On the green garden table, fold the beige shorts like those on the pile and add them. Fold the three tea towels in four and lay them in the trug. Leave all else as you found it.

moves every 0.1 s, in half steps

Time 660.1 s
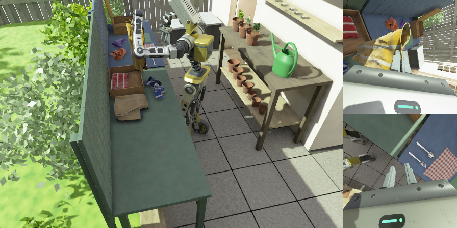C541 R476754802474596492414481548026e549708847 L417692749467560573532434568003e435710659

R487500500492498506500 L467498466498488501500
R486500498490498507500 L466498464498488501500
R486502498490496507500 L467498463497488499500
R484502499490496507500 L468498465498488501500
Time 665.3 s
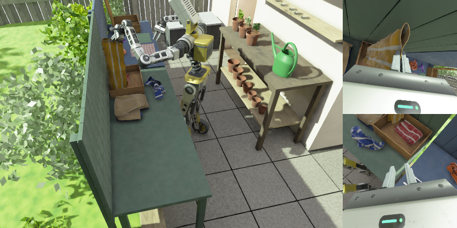C541 R456753801451570448415476547026e552721849 L379703696431567529484447583003e446715635

hold
hold
hold
hold
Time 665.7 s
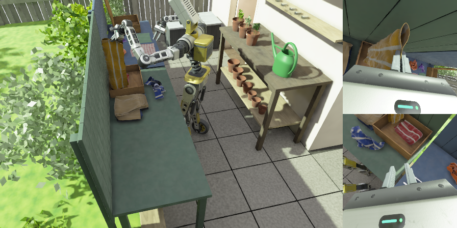C541 R456753801451570448415476547026e552721849 L379703696431567529484447583003e446715635

hold
hold
hold
hold
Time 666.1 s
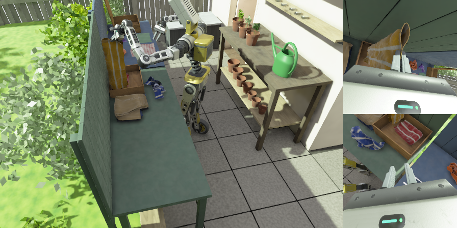C541 R456753801451570448415476547026e552721849 L379703696431567529484447583003e446715635

hold
hold
hold
hold
L500506504
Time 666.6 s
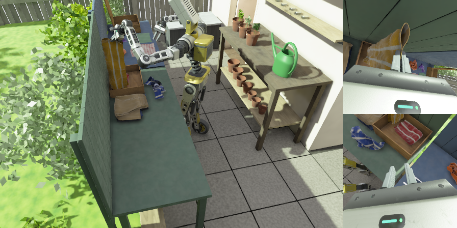C541 R456753801451570448415476547026e552721849 L379703696431567529484447583003e446715635

L498512510497500499500e500498500
L498518517
L498522523497500499500
L498526526497500499500
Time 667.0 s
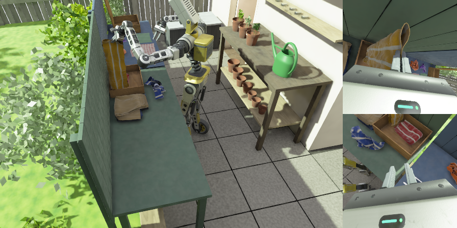C541 R456753801451570448415476547026e552720849 L378708700432568528483449584003e445715636

L496522527496500500500
L494518528
R500500500 L495518530497500499500
L495518530497500499500
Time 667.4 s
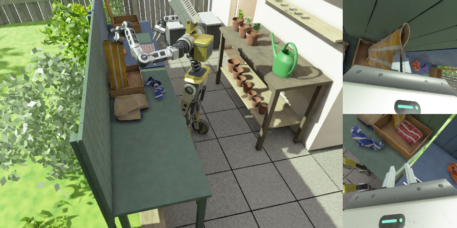C541 R456753801451570448415476547026e552720849 L377712706432569526483451585003e443716639

L495516530497500499500
L493514530497500499500
L494512532
L494514532497500499500
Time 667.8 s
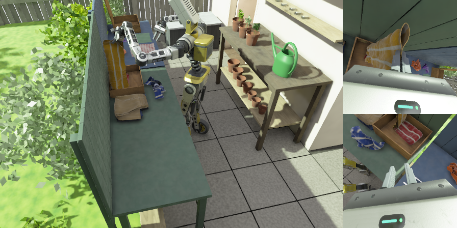C541 R456753801451570448415476547026e552720849 L376715713432569525483452586003e440716644

L495516530
L495516530498500501500
L495516530498500501500
L495518530
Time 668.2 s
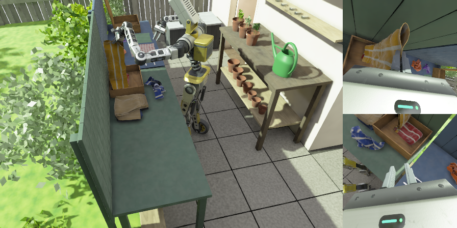C541 R456753801451570448415476547026e552720849 L375719719432570524483454587003e438717649

L492518529497500499500
L494518528
L495520530
L494520528498500501500
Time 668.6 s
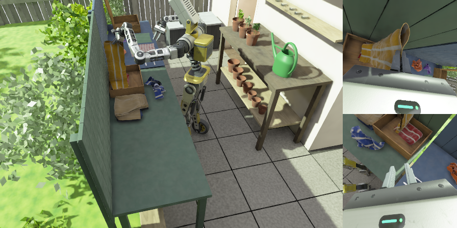C541 R456753801451570448415476547026e552720849 L373723726433570523483455587003e436718654

Re500502500 L496520527e494498519
L496520527497500499500
L496518527
L496518522
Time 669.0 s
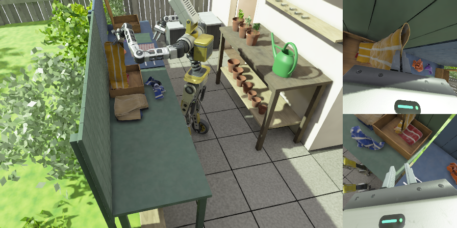C541 R456753801451570448415476547026e552721849 L372727732433571522483456588003e435719659

L497512515
L498506505
L501502502
hold
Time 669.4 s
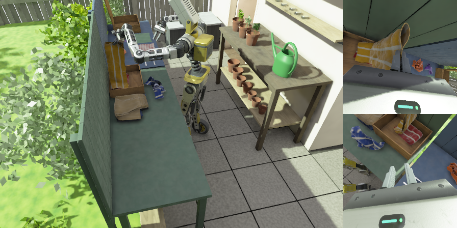C541 R456753801451570448415476547026e552721849 L372728733433571522483456588003e434719660

hold
L500500500
hold
hold
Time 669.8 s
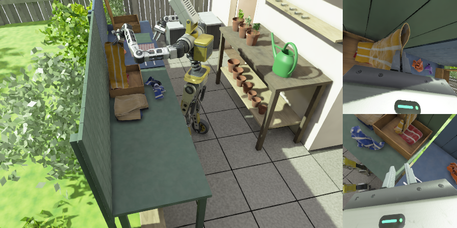C541 R456753801451570448415476547026e552721849 L372728733433571522483456588003e434719660

hold
hold
hold
hold
